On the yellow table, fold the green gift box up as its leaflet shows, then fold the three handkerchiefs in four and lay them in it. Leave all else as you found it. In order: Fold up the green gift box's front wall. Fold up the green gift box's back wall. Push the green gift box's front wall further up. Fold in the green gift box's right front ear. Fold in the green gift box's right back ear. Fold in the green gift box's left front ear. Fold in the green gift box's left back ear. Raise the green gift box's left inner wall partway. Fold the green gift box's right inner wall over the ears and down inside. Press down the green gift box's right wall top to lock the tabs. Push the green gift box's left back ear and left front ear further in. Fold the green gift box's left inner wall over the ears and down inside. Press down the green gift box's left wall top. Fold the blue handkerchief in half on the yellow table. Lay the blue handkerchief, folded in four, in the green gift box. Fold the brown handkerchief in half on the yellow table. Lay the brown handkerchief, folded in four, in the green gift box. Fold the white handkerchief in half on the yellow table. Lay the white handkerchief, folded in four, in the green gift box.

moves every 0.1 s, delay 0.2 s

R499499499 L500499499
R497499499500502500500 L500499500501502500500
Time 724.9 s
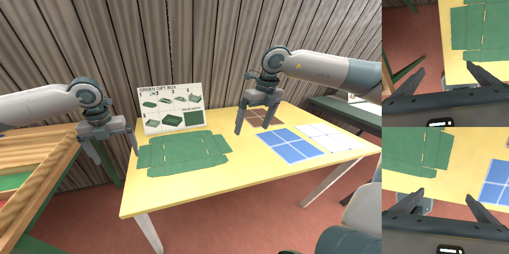C535 R564582358500600500596500530128e636529314 L429599335500600500595500530128e362542284 E483535

R494499499500506500500 L502499503502505499495
R491499499500509500500 L504500506503508498500
R488500499501511500496 L506500508503510497496
R486500500501513500500 L507501509503512497500
R485501500501514501500 L508501510504513497496
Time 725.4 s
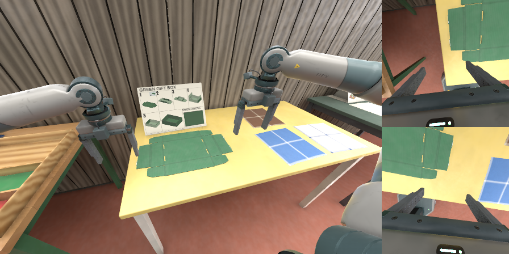C535 R562582358500600500597500523124e635529316 L430599336501600502597498524119e362543284 E483535

R484502500500516501500 L509501511504514497500
R484503499500516501497 L510502512505515497496
R482504499500517501500 L512503512505516496500
R481505499500518501500e488492509 L513504513505517496496
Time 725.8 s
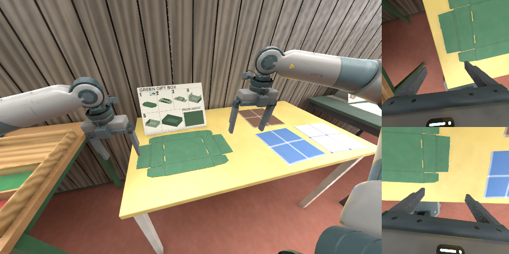C535 R558583358499600500600501507121e632527318 L433600340505600505599495510111e363545285 E483535

R481507499501519500500 L514504514505517496500
R480508500501519500496 L515505514505517496495
R480509499501520501500 L516506515506518496500
R479510499500520501500 L517506515506518496496
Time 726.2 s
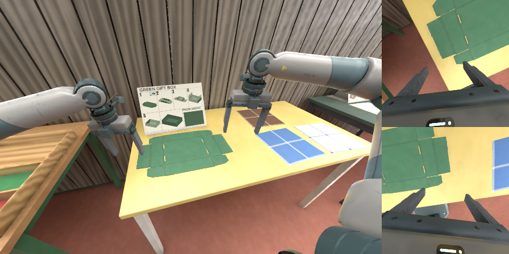C535 R552585358499600501599501487117e628525321 L437601344511599509599490490102e364548287 E483535

R479512499500521501500 L519507516506519496500
R478513499501521501496 L520508516506519496495
R478515499501521501500e483494512 L521509516506519495500
R477515498501521501500 L521510516506519495495
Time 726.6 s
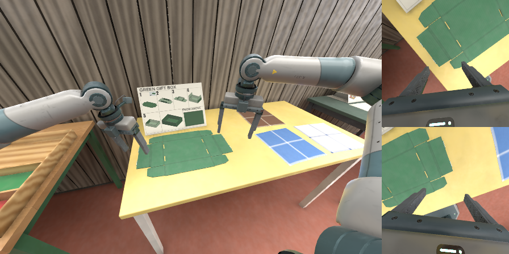C535 R545589358499600501594502465113e624523324 L443604349517598512594487470093e366552290 E483535

R477516498501522501500 L522510516506520495500
R477518498500522501495 L522511516507520495495e510514509
R478519498500522501500 L523512516507520495500
R478520498500521501500 L523512516507519496496
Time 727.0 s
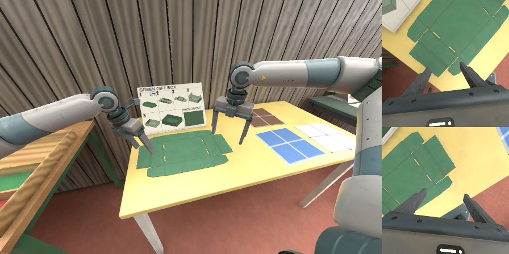C535 R538594358499600503582503443108e618522328 L450607355525596513585485449083e369557293 E483535

R478520497501521501500 L524512516506519496500
R478521498501521501496e479499515 L523512516506519496496
R478521497501521501500e478499515 L523512515506519495500
R478522498501520501500e477500515 L523512515506519495495
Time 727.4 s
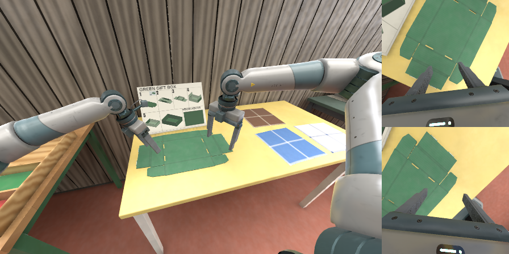C535 R531600358499600503566503425104e612521333 L457611360532594513570485431075e374561296 E483535

R479522497501520501500e477502514 L523512514506518496500
R480522498501519501497e478504514 L523512514506517496497
R481522497500519501500e478505514 L523512514506516496500
R481521497500518501500 L522512514507515495497
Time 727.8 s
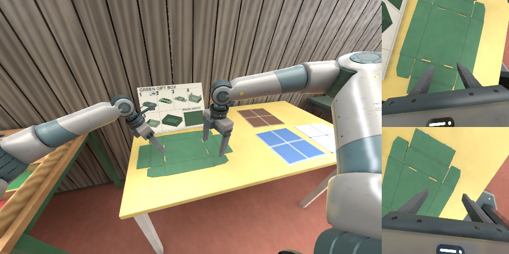C535 R524609358499600504547504412101e605522337 L465615366539591511553487416067e379567300 E483535

R482521497500516501500 L523514514508513494500
R482521497501514501500 L523515514509512494500
R483523498501510501500 L522516513509511494500
R484526497 L522515512508510494496
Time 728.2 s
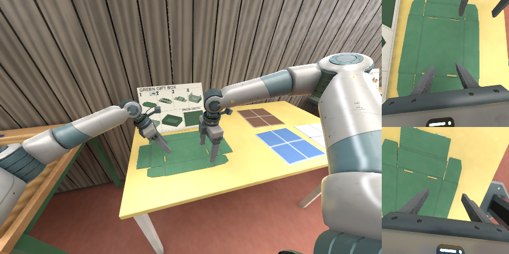C535 R518616357499600504529504404101e598524341 L472620370546588510538491408064e384573302 E483535

R486528498 L520515511508509494500
R487528497500501500500e479514512 L519514510507509495500
R489522498e484510509 L515510508506507496500
R493513498 L509505504
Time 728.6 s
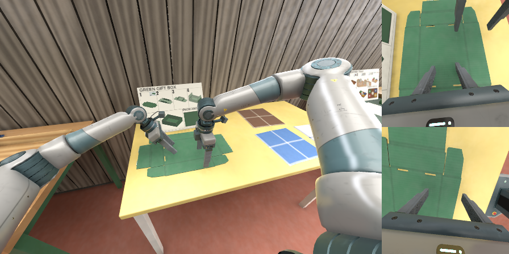C535 R514625357499600505522505403101e593528345 L479625375553584512526497404060e388579303 E483535

hold
hold
hold
L500500499
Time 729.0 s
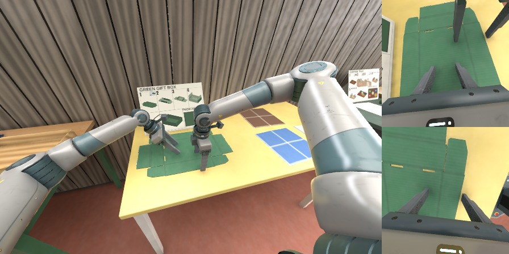C535 R511629356499600505522505403101e590529346 L483627376556582512522500402060e390581304 E483535

hold
hold
R500498498
L499498498
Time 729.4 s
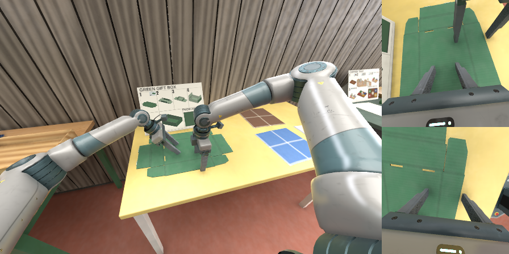C535 R511629356499600505522505403101e590529346 L483628376556582513522500402060e390581304 E483535

hold
hold
hold
L500499499
L500501499
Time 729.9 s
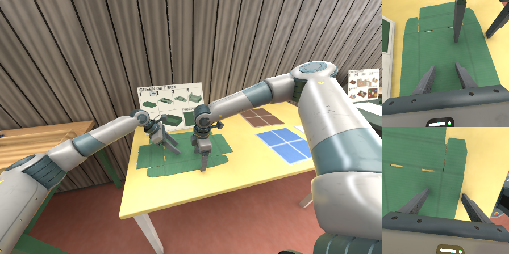C535 R511629356499600505522505403101e590529346 L483627376556582513522500402060e389581304 E483535

L500504499
L500506499
L500506499
L500506499
hold
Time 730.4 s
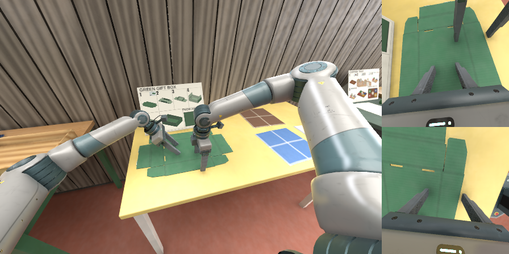C535 R511629356499600505522505403101e590529346 L483628376556582513522500402060e389582304 E483535

L500507499
L500508499
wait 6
R500500499
R500501499
hold
R500502500
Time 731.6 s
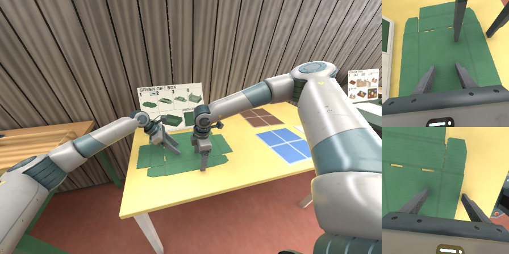C535 R511629356499600505522505403101e590529347 L483628377557581513522500402060e389582304 E483535

R500502500
R500502500
R500502500
hold
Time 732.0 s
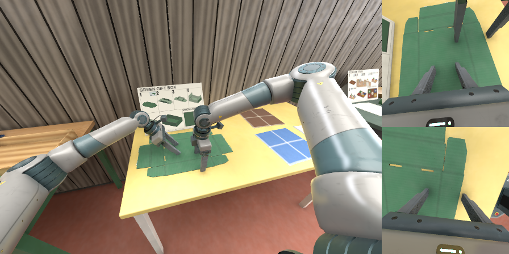C535 R511630356499600505522505403101e590529347 L483628377557581513522500402060e389582304 E483535

R500502500
R500499500
hold
hold
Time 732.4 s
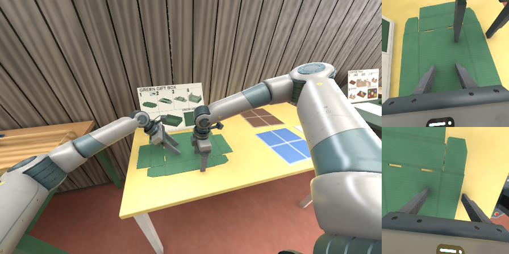C535 R511630356499600504522504403101e590530347 L483628377557581513522500402060e389582304 E483535

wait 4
R499500501
hold
R499500502
R499500502
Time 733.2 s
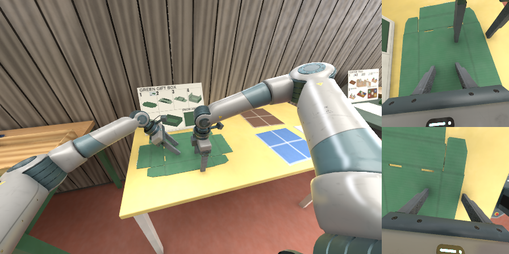C535 R511630357499600505522505403101e590529347 L483628377557581513522500402060e389582304 E483535

R499500502
R499500502
R499500503
R499499503
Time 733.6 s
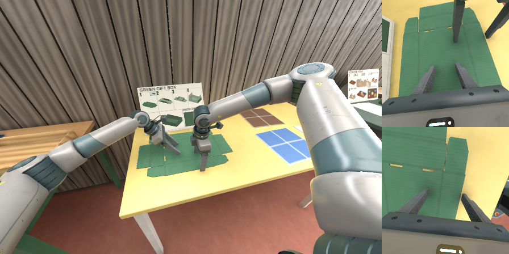C535 R511630357499600505522505403101e590530347 L483628377557581513522500402060e389582304 E483535

R499499503
R499500503
hold
R499500503
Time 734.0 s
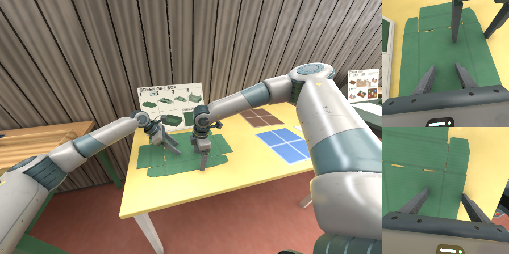C535 R511630358499600505522505403102e589530347 L483628377557581513522500402060e389582304 E483535

R500500500500500500500
R500499500501500500497
hold
hold
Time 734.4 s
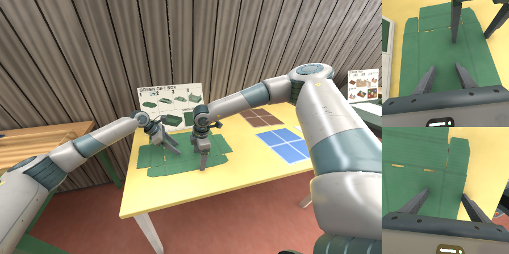C535 R511630358499600504522504403102e589530347 L483628377557581513522500402060e389582304 E483535

hold
hold
hold
hold
R499498502
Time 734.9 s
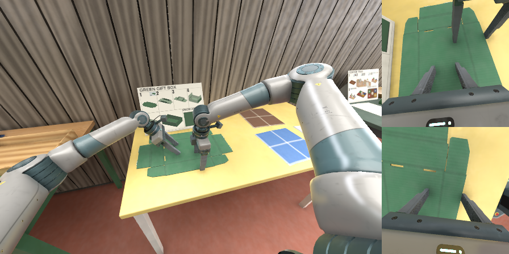C535 R511630358499600504522505403100e589530347 L483628377557581513522500402060e389582304 E483535

R499496502
R499494502
R499492502
R499490502
R499489503
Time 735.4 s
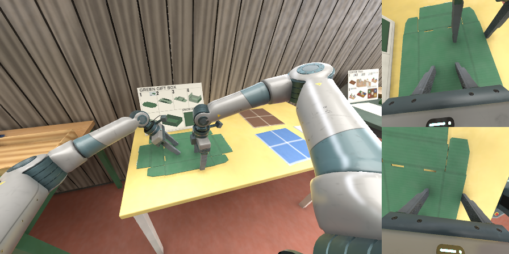C535 R511629358499600504522504403100e589529347 L483628377557581513522500402060e389582304 E483535

R499489503 L500509498
R499489503
R499490502
R499490503
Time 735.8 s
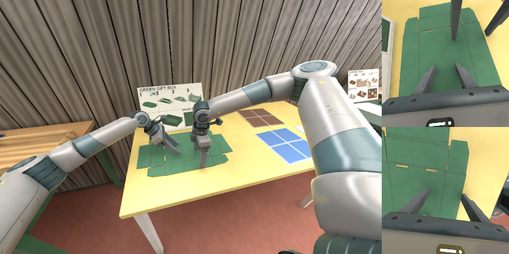C535 R511626359499600505522505403099e590528346 L483628377557581513522500402060e389582304 E483535

hold
hold
R500498500
hold
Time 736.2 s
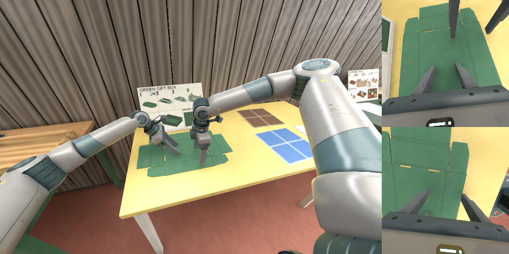C535 R511623360499600505522505403099e590527346 L483628377557581513522500402060e389582304 E483535

hold
hold
L500510498
L500512498
L500513498
L500514498
L500515498
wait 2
L500516498
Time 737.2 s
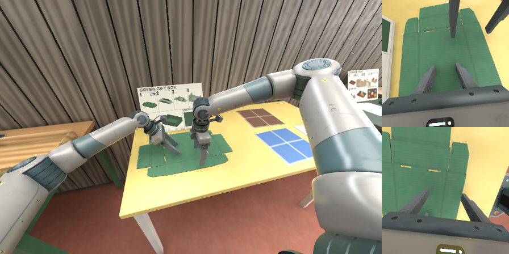C535 R511623360499600505522505403099e590527346 L483628377557581513522500402060e389583304 E483535

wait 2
R497501497
R495503495
R493506492
R493508492
R493510493
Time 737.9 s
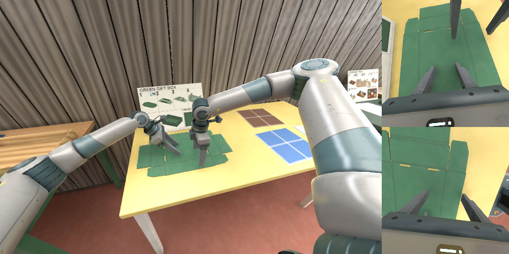C535 R509624359499600505522505403099e589527347 L482628377557581513522500402060e389583304 E483535

R493511494500500501500
R494511496
R496510497
R497508499
